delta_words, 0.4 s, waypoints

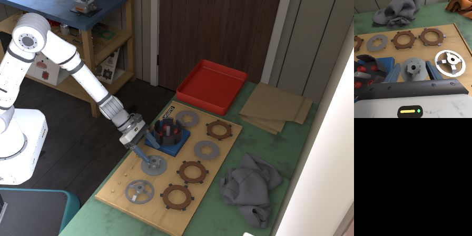R -42 1106 993, 66 67 -33, -46 1 -89, 68. Base. Camera 1188, 3 68 73, 100 -5 0

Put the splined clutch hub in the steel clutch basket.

R right 10 down 20 near 5 cw 1
